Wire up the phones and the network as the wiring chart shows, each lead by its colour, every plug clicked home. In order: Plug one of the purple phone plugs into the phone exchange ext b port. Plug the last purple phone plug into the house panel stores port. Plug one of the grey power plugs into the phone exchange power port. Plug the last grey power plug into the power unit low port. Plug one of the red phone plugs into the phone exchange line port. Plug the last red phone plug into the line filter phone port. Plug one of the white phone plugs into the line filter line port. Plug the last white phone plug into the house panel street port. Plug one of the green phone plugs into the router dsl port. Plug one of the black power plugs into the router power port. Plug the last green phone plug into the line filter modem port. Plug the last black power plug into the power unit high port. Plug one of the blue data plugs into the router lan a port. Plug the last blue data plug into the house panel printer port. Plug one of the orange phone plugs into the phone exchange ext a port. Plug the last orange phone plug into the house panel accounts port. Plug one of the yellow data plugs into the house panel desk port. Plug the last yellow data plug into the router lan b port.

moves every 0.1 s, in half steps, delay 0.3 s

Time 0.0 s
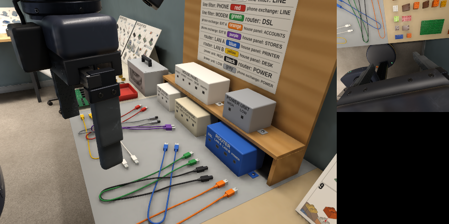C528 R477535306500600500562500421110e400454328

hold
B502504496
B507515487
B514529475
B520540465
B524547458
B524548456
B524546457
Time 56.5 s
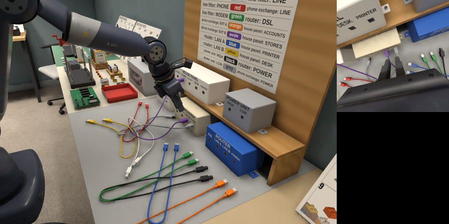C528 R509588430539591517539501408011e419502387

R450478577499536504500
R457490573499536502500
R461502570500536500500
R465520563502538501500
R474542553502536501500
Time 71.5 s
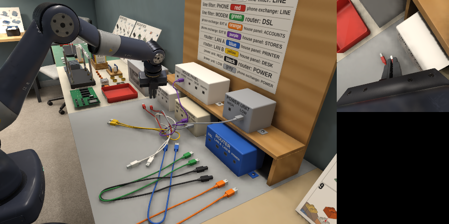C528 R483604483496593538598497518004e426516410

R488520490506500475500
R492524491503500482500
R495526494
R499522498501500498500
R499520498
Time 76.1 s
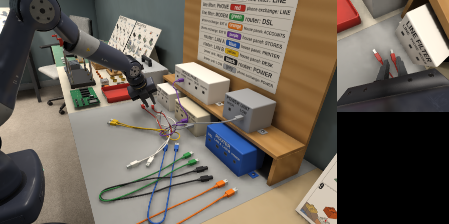C528 R481611479522588542594469516022e419511408

R498496499500498508500
hold
hold
R501498498500500500500
hold
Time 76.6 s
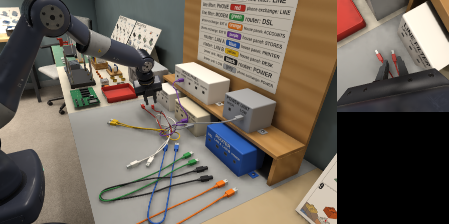C528 R482609480508591540597483519025e423513409

hold
hold
R497500503502502492495
R496504507503504484491
R495512509503506482500
R496520507503506484500
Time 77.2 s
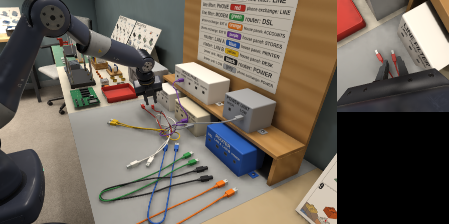C528 R482610480510591541596481519022e422513409

R497522503501502490500
R498518501501500496500
R501510498
hold
R502506499
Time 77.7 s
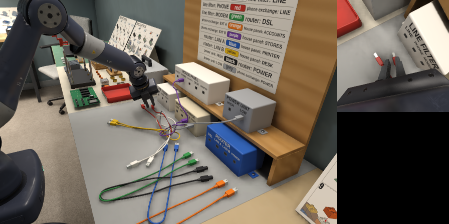C528 R481614482522588542594469515016e420513411

R507506498
R509506498
R509508498
R509510498
R507510498
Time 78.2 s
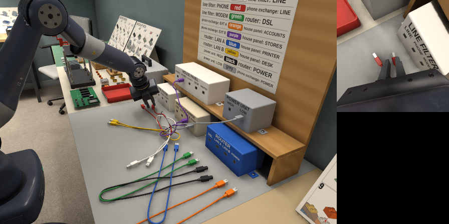C528 R482614482522588542594469515017e421513411

R504510499
R504506499
R506500500
R504500499
R502500499
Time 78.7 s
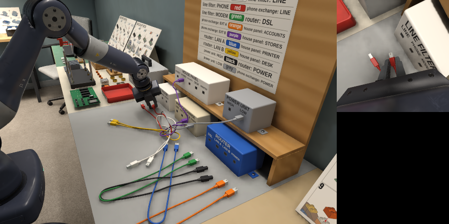C528 R484615483522588542594469515016e422515412

hold
hold
R501500498500500500492
R501500498500500500492
R501498498501500498485
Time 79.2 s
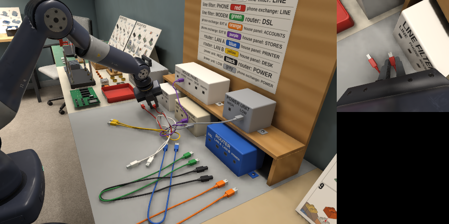C528 R485616483522588542594470515016e423515412

hold
R499498498500500500500
hold
hold
hold
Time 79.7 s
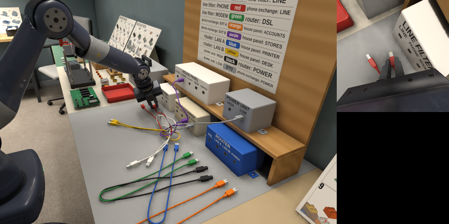C528 R485616483522588542594469515013e423515412

hold
R501480498
R501458498
R499438498
R499426498
R498420499
R498420499
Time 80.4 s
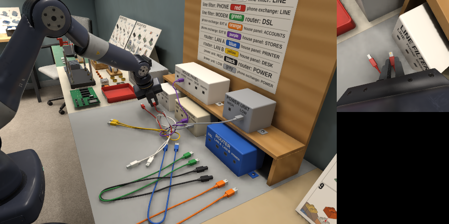C528 R485610483522588542594470515013e421512409

R501420498
R499422496500502500500
R498424491499506502500
R498434485501514504500
R499456475503522505500
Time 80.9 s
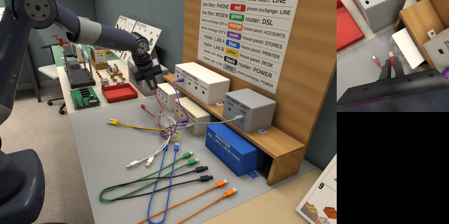C528 R485589483522588542594469515013e415506404

R500478466504528507500
R498496464504532507500
R497504462504534507500
R497508462504534507500
R497508462506536508500
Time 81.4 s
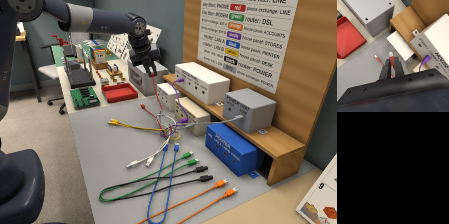C528 R485577478525588540596473500013e411503400

R497508462506536508500
R497508462506534508500
R499510462507534506500
R499510462507534506500
R497510462507534504500
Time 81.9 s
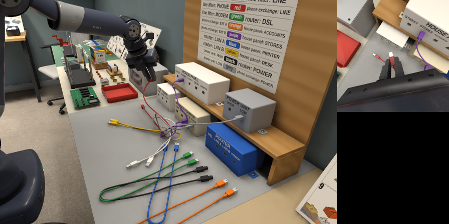C528 R484579468530589535592482467013e407500395

R497508462509536505500
R498508464509536505500
R498508464507534504500
R499508462508534502500
R499512462510534501500
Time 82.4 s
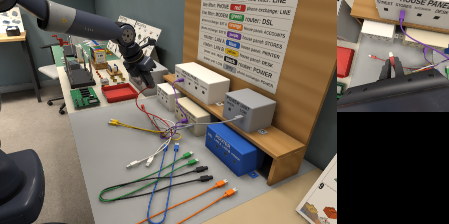C528 R484582458536588530577490437013e404497391

R503516468508532500500
R510522474506528502500
R519536487506520502500
R527548502504510499500
R531552509
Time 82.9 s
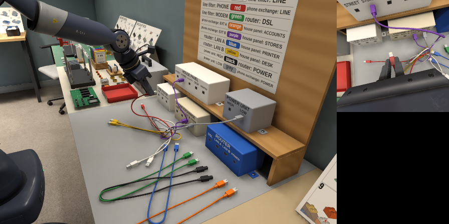C528 R484585448543587525553498415013e401496388

R531548514500502500500
R531546514
R530546513
R526540512
R520530510
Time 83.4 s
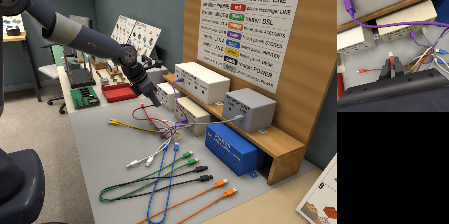C528 R491598449544587523544501410013e410500394

R512516503
hold
hold
hold
hold
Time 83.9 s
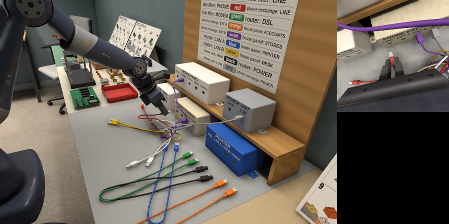C528 R498607452545587522544501410013e418506399

hold
R500500500
R506500502
R508498500
R511498499
R510498501
R510498501
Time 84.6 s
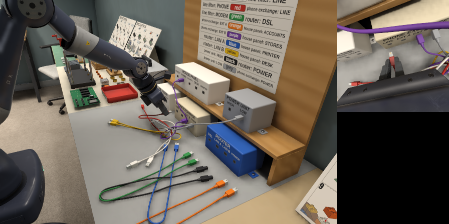C528 R499607452544587522544501410013e419506400

R510498501
R510498501
R510498503
R508498502
R508498502
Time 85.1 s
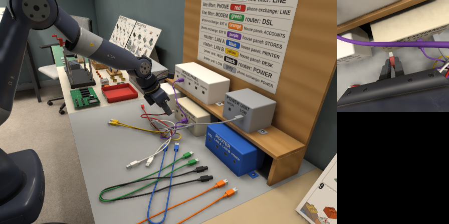C528 R502607453545587522544501410013e420508400

R510498503
R509498505
R509498505
R511498505
R511496505
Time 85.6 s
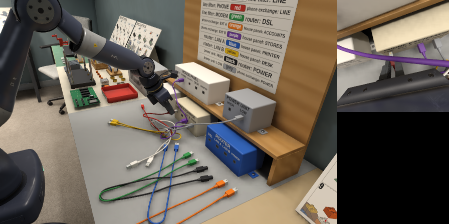C528 R504607454544587522544501410013e422509401

R512496503
R513496506
R517496507
R519496508
R517496507
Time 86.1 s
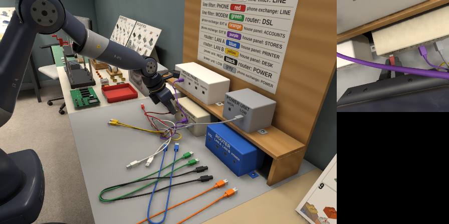C528 R506607455544587522544501410013e424510402

hold
hold
hold
R511498505
R508498502
R502498501
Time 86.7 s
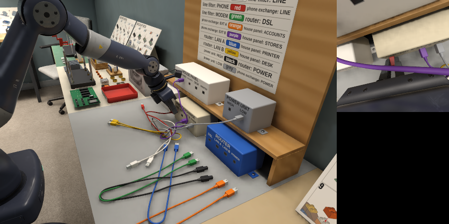C528 R507607456543588522544500410013e425511402

R499496498
R495496496
hold
R495496496
hold
hold
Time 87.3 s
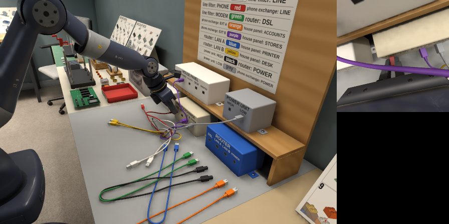C528 R507608456544587522544501410013e424511402

R499498498
hold
hold
hold
R499498498
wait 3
R499498498500500500512
hold
hold
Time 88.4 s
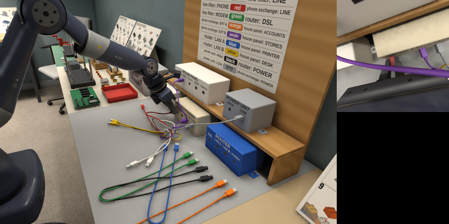C528 R507608456545587523544501410013e424511402

hold
hold
R491484495
R480466490
R471442485
R462424480
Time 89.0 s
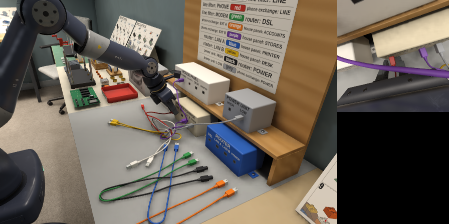C528 R507607456544587522544501410025e423510402

R457410477500498500500
R454408478500496500496
R454426499499480502500
R457452527499458504496
R464478545496444505500
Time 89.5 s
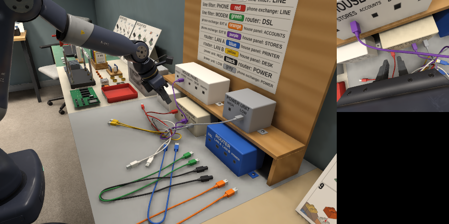C528 R497589451545586523545500411025e409499392

R468494551496440505497
R470500552496440505500
R470500552495438503496
R469500549495438503500
R469500547495440503500
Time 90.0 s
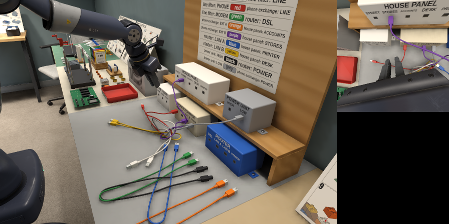C528 R488580459531588535575500434014e407498391

R471500548496440501500
R470500545496440501491
R470502545496440501500
R472508544496440501500
R474534538496448499500
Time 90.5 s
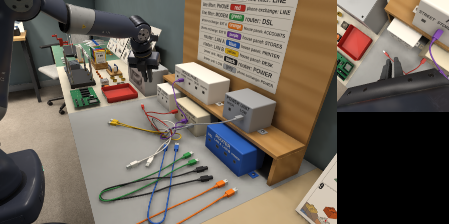C528 R479580474504591541600500491005e415505400

R479564527496462499500
R489584516498478499500
R496590505
R499576498
R499552496
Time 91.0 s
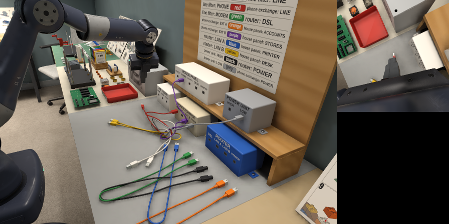C528 R472590484486593535593500536000e422514410

R499528496
hold
R499500498
hold
R499498498500500500510
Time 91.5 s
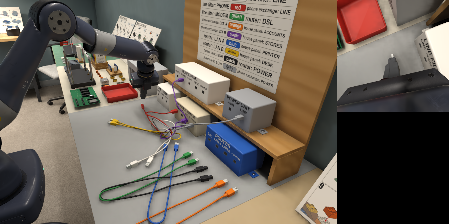C528 R472606484486593535593500538000e425517412

R499500498501502496507
R497502497505504489507
R493506496508508481500
R492508493510512474506
R490510491510514472500
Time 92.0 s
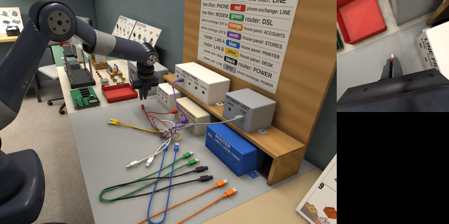C528 R472606484487593535593499537004e424517412

R492512491508514473500
R493518494506510479500
R495522496504506487500
R497524495
R499520498501502498500
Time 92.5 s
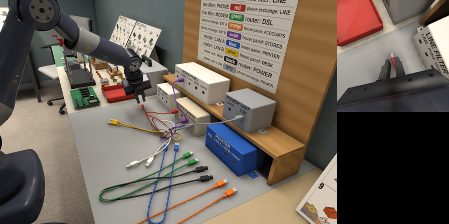C528 R470609483512590542593476526015e416509409

R499514498
R499508498
R502508499
R504506499
R508506500
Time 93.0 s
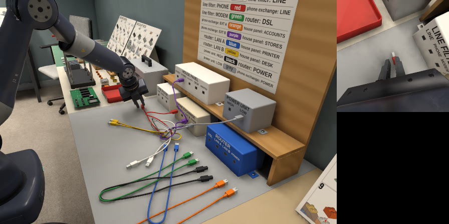C528 R470614482519588544592469522016e415509410

R510508501
R508510500
R506510500
R504510499
R504510499
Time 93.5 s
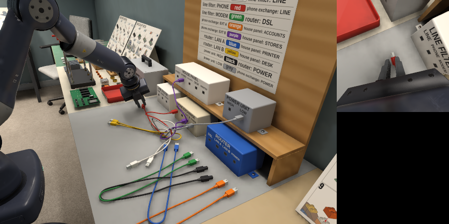C528 R472614483520588544592468522016e416510410

R506502500
R506500500
R504500499
hold
hold
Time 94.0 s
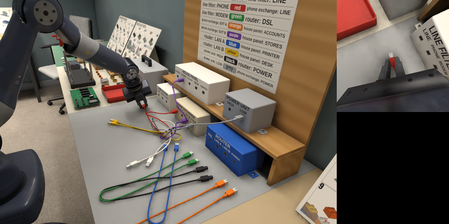C528 R473616483519588544593469522015e418511411

R501498498500500500492
R501498498500500500492
R501498498501500498493
R501498498501500498493
R498498499500500500494
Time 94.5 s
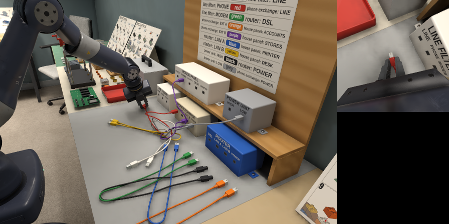C528 R474616483518588543593470522014e418512411

hold
hold
R501498498
hold
hold
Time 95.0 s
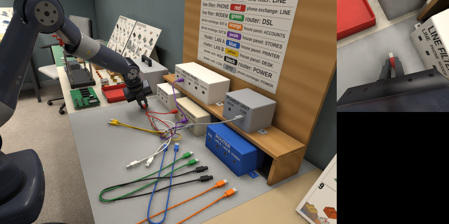C528 R474616484519588543593469522013e418512411

R499478498
R499456498
R499436498
R501424498
R501418498
R499420498
R499426498499504502500
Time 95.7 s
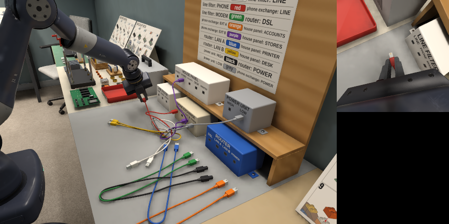C528 R474605483519588544592469522013e415509408

R499434498499510502500
R499454496501516504500
R497474495501522504500
R497486495501522504500
R497488495501522504500
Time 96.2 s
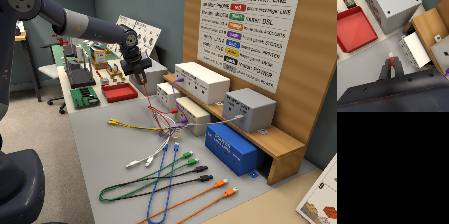C528 R473585483520589542594471516013e409503402

R497492495500520506500
R497494495499518504500
R499496496501518504500
R497496495501520504500
R497496495501520504500
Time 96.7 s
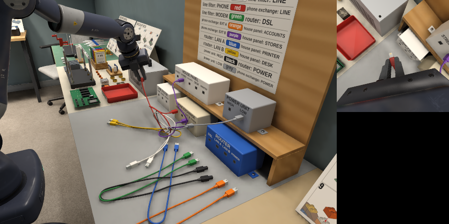C528 R473583482524590538597476497013e407502402

R497496495501518504500
R499498496501516504500
R497498495501516502500
R497500495501518502500
R497498495501516502500
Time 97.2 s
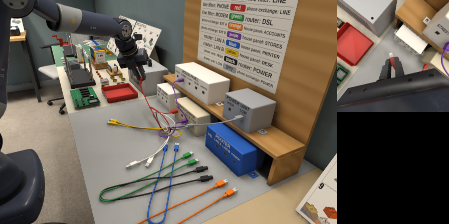C528 R473582481526590534596480481013e406501402

R499498496503516505500
R499498496503516503500
R497500495501516502500
R497500495501516502500
R499498496503514503500
